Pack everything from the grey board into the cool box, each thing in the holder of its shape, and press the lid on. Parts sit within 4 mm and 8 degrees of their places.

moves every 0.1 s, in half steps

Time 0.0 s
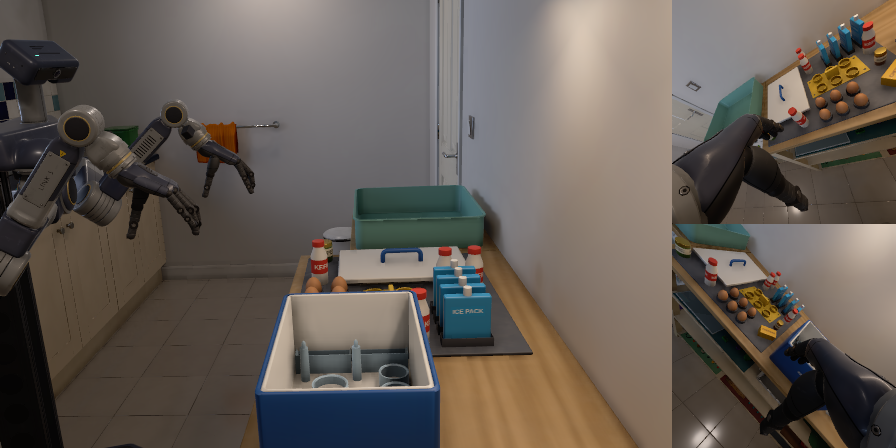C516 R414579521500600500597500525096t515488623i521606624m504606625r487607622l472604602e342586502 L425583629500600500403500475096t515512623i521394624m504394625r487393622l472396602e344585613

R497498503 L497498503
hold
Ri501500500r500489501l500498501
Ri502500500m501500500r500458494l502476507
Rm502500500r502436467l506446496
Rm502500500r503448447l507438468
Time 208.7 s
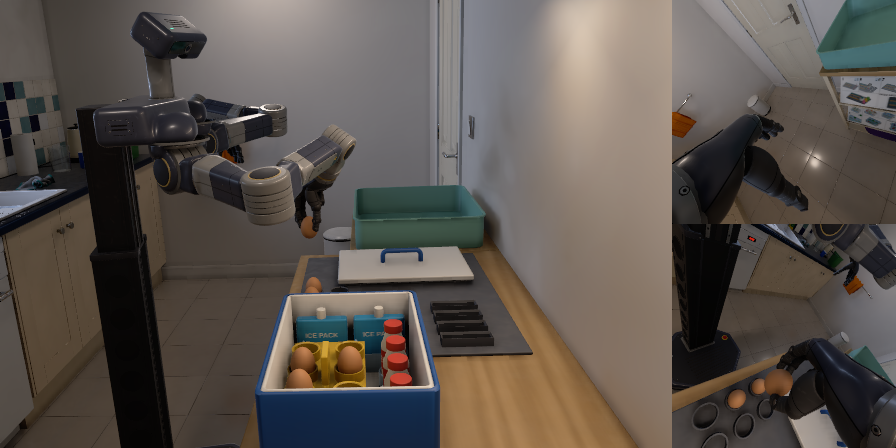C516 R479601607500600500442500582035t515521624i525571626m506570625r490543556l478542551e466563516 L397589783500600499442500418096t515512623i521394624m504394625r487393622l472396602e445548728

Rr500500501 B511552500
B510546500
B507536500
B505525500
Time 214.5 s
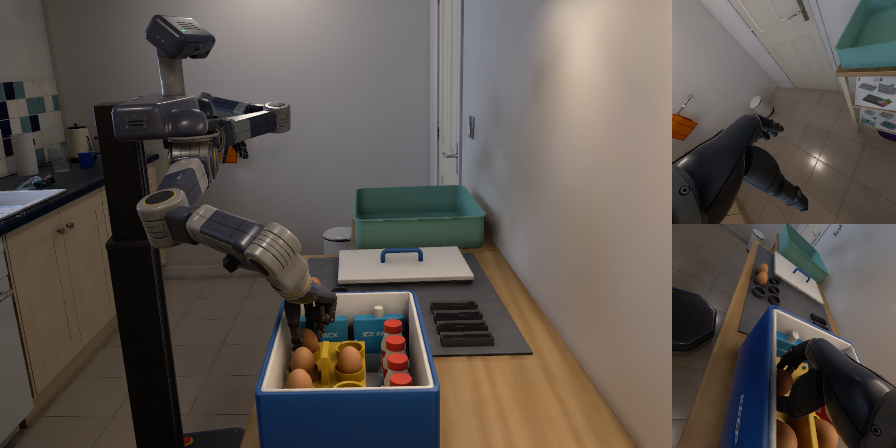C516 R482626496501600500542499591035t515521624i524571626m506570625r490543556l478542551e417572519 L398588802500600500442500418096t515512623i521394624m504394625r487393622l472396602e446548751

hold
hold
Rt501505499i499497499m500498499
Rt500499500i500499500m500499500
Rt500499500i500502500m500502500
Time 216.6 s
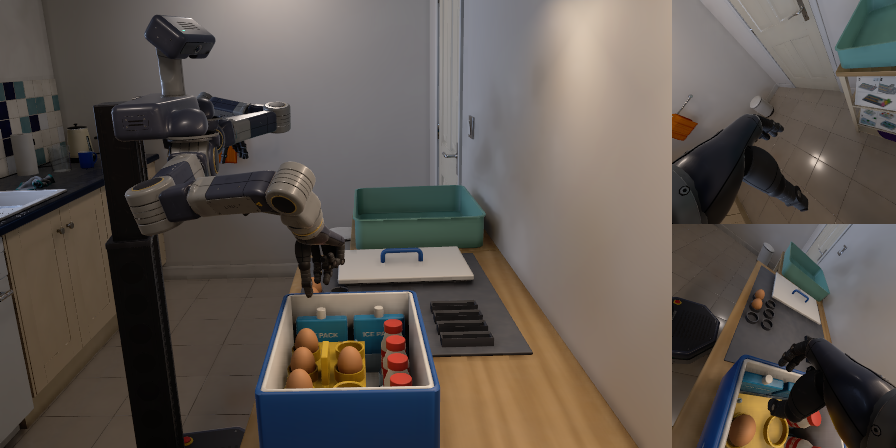C516 R486605515500600499532501595051t514514624i524580626m506580625r490540566l478540559e413566518 L398589803500600500442500418096t515512623i521394624m504394625r487393622l472396602e446548751

R517504605503492500500e491516502
R512512606503492500500e493522504
R508518604500494500500e498526504
R507520603502494499500e501524504
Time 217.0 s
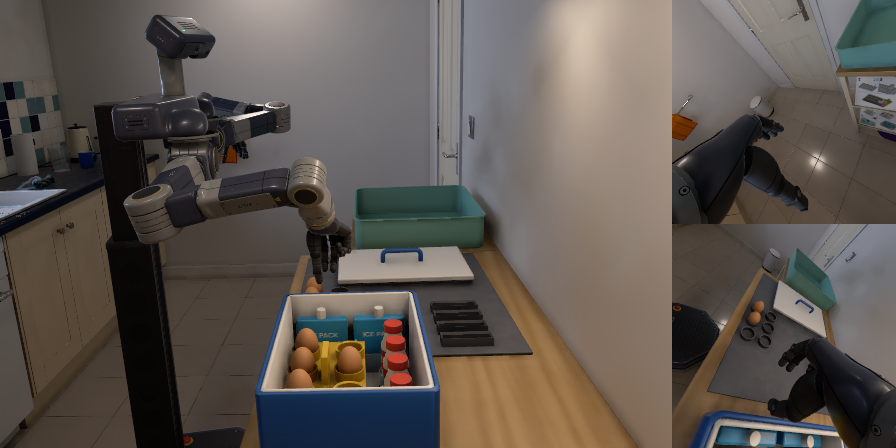C516 R489608538500600499527501596051t514513624i524580626m506580625r490540566l479539560e412570519 L398588803500600500442500418096t515512623i521394624m504394625r487393622l472396602e446548751

R504520602502492499500e505518503
R500522603502492499500e511520504
R497522603502492499500e515524505
R492520604503492500500e518522506
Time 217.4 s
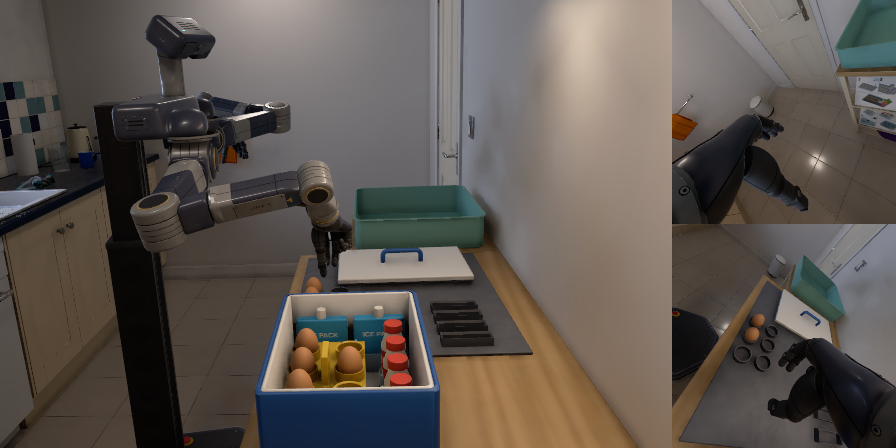C516 R490613561500600500521500598051t514513624i524580626m506580625r490540566l479539560e414574520 L398588803500600500442500418096t515512623i521394624m504394625r487393622l472396602e446548751

R490520604500492500500e522516504
R487522601500492500500e525516505
R484520601502492499500e529516506
R480520602502494499500e533516508
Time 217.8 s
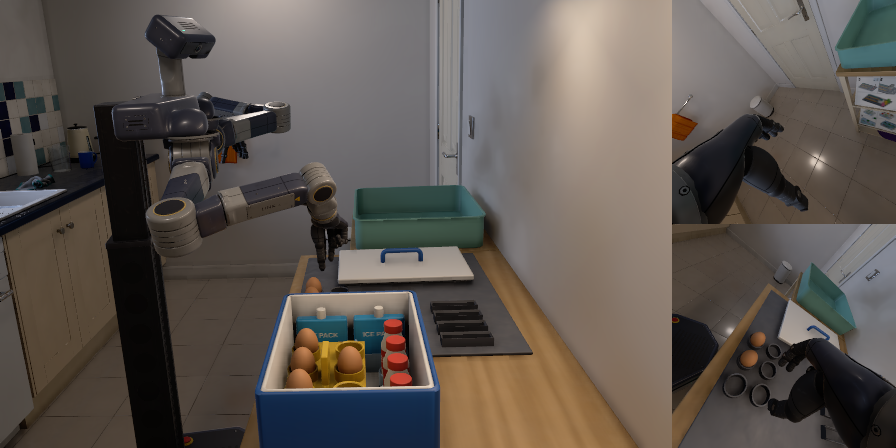C516 R487618584500600500515500599051t514513624i524580626m506580625r490540566l479539560e420577521 L398589803500600500442500418096t515512623i521394624m504394625r487393622l472396602e446548751

R476522600502494499500e538514510
R473526597502494499500e540518513
R472532596503494500500e546520516
R472540590500492500500
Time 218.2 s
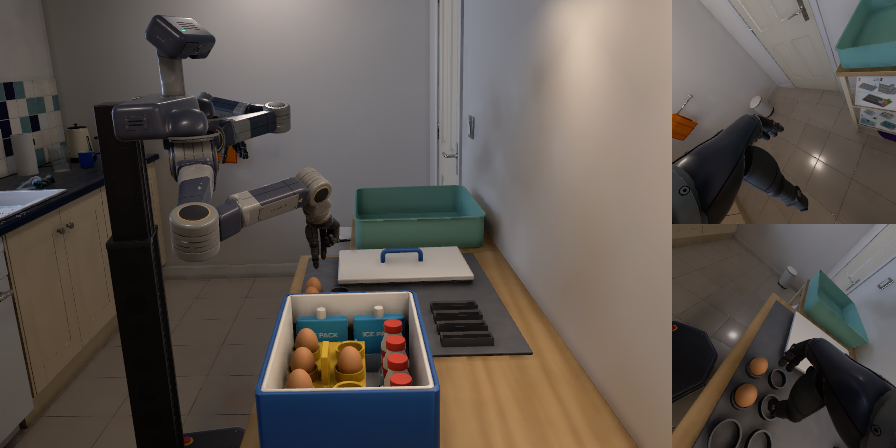C516 R482624605500600500510500599051t514513624i524580626m506580625r490540566l479539560e429581523 L398589803500600500442500418096t515512623i521394624m504394625r487393622l472396602e446548751

R472548580500490500500
R477548559502492499500
R488542532502494499500
R494528511502496499500
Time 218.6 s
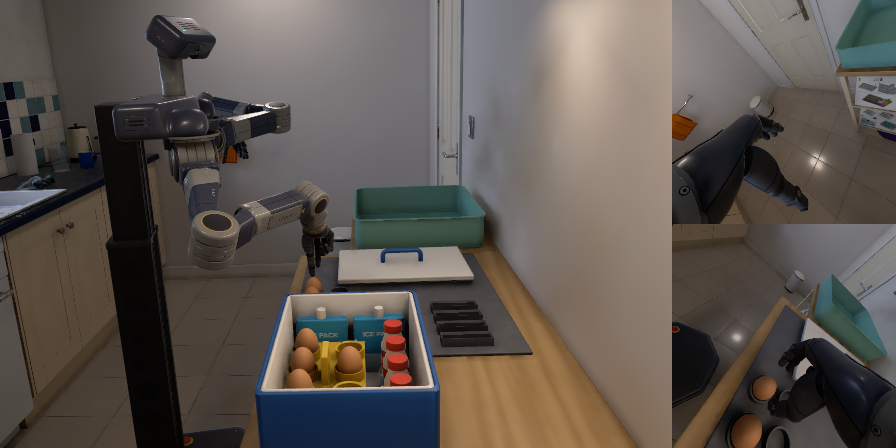C516 R479634616500600500505500600051t514513624i524580626m506580625r490540566l479539560e436587527 L398589803500600500442500418096t515512623i521394624m504394625r487393622l472396602e446548751

hold
hold
hold
R499500498
R500506497
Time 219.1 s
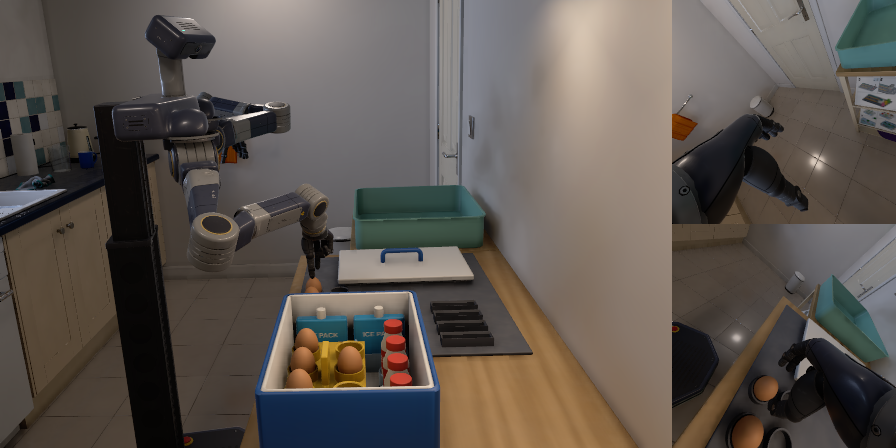C516 R478635616500600500504500600051t514513624i524580626m506580625r490540566l479539560e435588528 L398589803500600500442500418096t515512623i521394624m504394625r487393622l472396602e446548751

R499518496
R499530496500498500500
R497538497e498508504
R499538498t501505500i500494500m500495500
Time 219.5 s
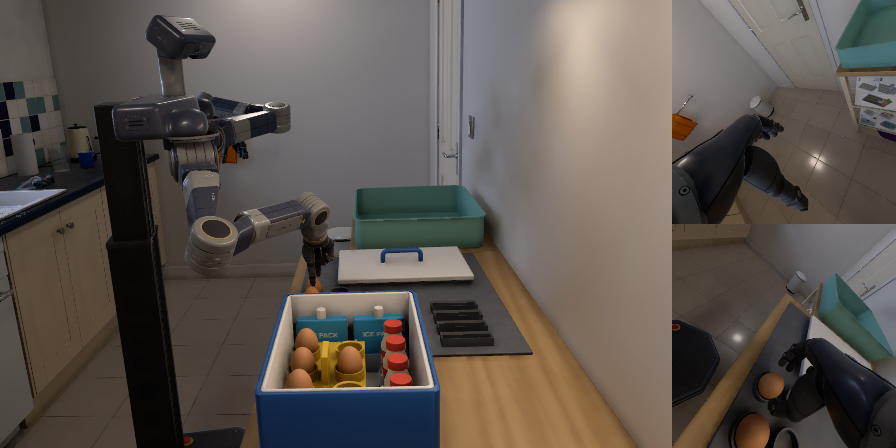C516 R478640616500600500503500600051t514513624i524580626m506580625r490540566l479539560e434590528 L398589803500600500442500418096t515512623i521394624m504394625r487393622l472396602e446548751

R499532498
R499522498t500505500i500494500m500495500
R499510498t500504500i500493500m500495500
Rt500504500i500493500m500495500
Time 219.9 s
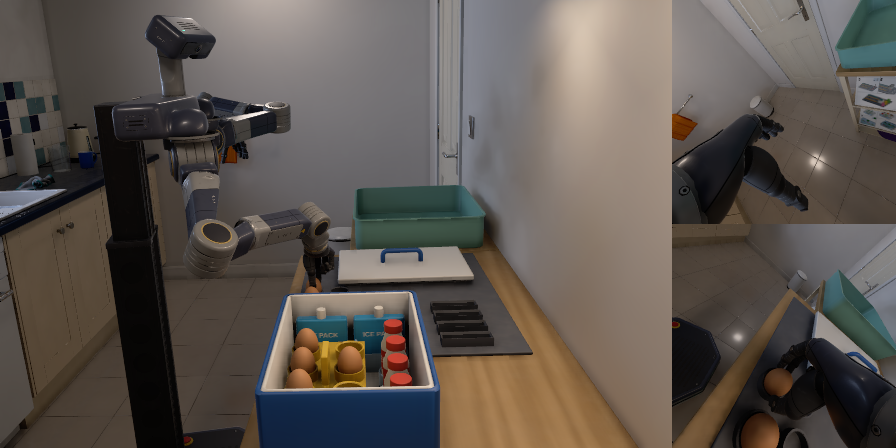C516 R479646616500600500503500600040t515519624i524573626m506574625r490540566l479539560e433591529 L398589803500600500442500418096t515512623i521394624m504394625r487393622l472396602e446548751

Rt500504500i500499500m500495500
Rt500499500m500495500
Rt500501500i499497499m500499500
Rt500506499i499493499m500498499r500500499l500500499
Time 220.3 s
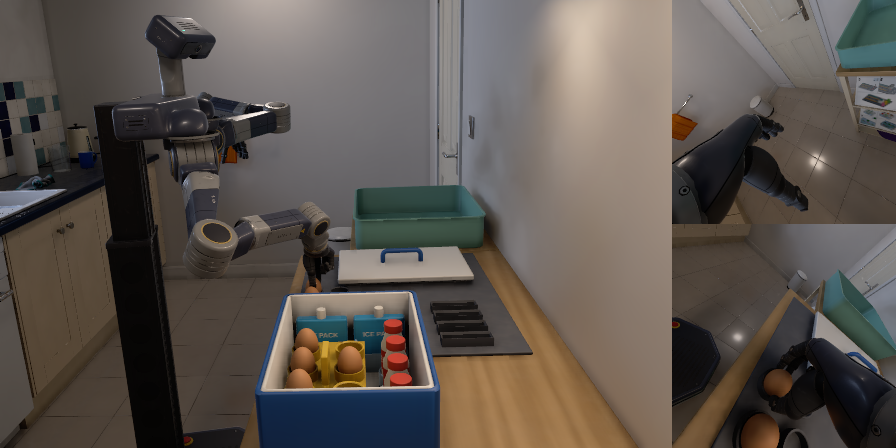C516 R479646616500600500503500600038t515518625i524572626m506570626r490540566l479539560e433591529 L398589803500600500442500418096t515512623i521394624m504394625r487393622l472396602e446548751

Rt501511498i499492498m500497498r500500497l500500497
Ri499493499
Rr500500497l501500497
Rr500500497l501501497
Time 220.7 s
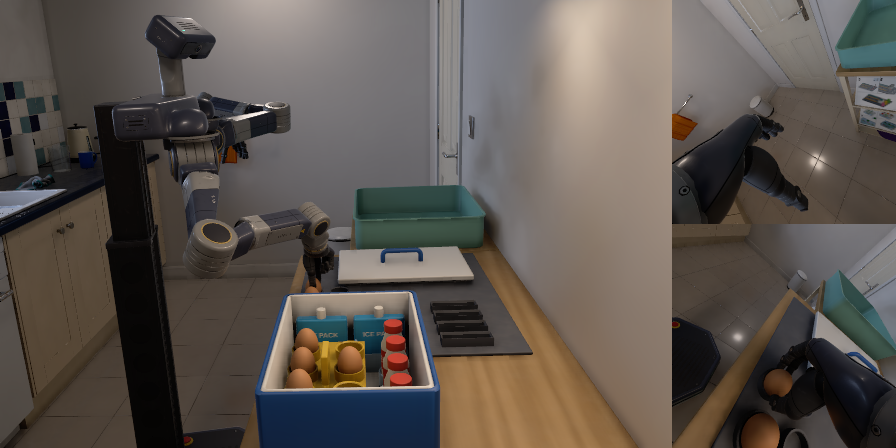C516 R478646616500600500503500600035t515520624i524571626m506569625r490540563l479539557e433591529 L398589803500600500442500418096t515512623i521394624m504394625r487393622l472396602e446548751

R499500496r500500497
Ri499492498m500497499r500500497l500500498
Rt501510498r500500497l500500498
Rl500500498
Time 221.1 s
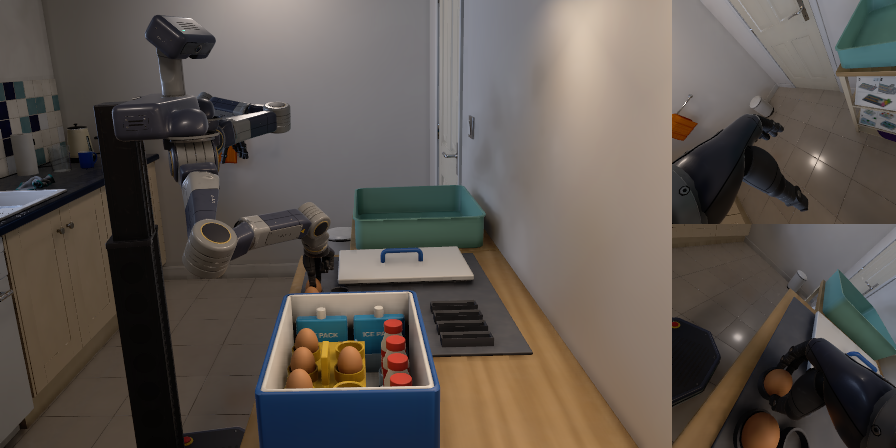C516 R478646616500600500503500600035t515520624i524571626m506569625r490540560l479539554e433591529 L398589803500600500442500418096t515512623i521394624m504394625r487393622l472396602e446548751

Rt501511498r500501497l500501498
R499498498m500496499
R499484498500502500500l500501499
R497462497r499501499l500501499
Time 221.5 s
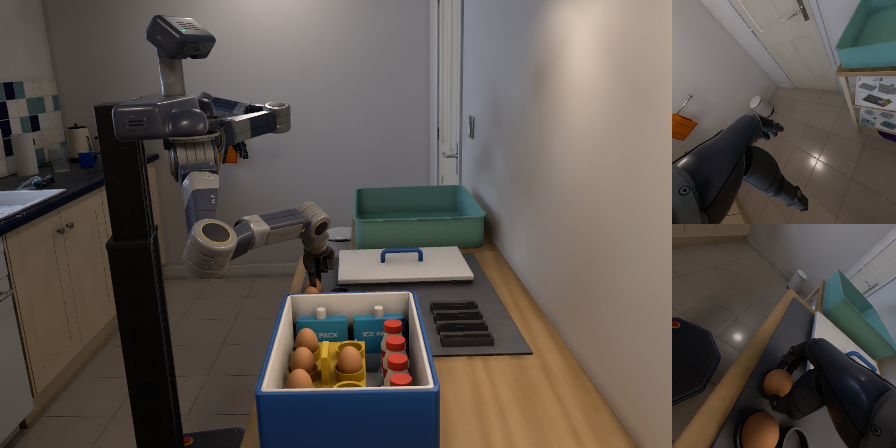C516 R479645615500600500504500600035t515520624i524571626m506569625r491541557l479541552e433591529 L398589803500600500442500418096t515512623i521394624m504394625r487393622l472396602e446548751

R501434486500508500500t501512498
R504414470500514500500r499502499l500501499
R505410448500520500500i499492498e468454472
R508418430500522500500e451454471
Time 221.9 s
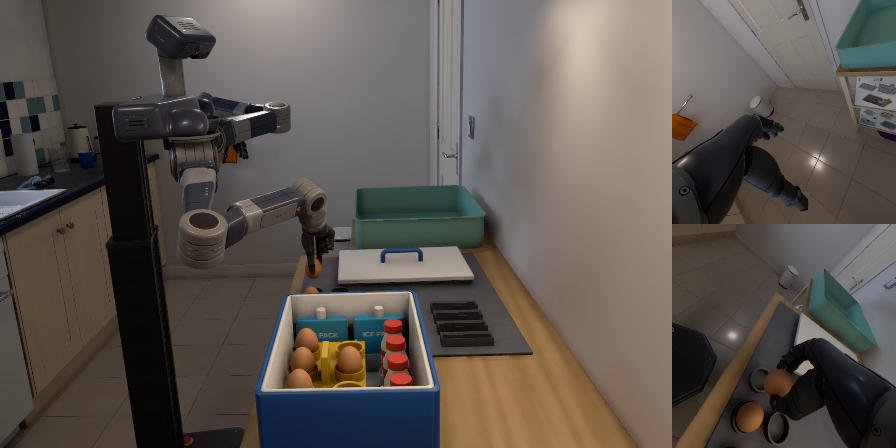C516 R480628609500600500514500599035t515520624i524570626m506569625r490542556l478542551e429584524 L398589803500600500442500418096t515512623i521394624m504394625r487393622l472396602e446548751

R509432416500524500500e438464477
R511444406500524500500e433472484
R514452400501524502500e438476490
R514458398498524501500e444478493
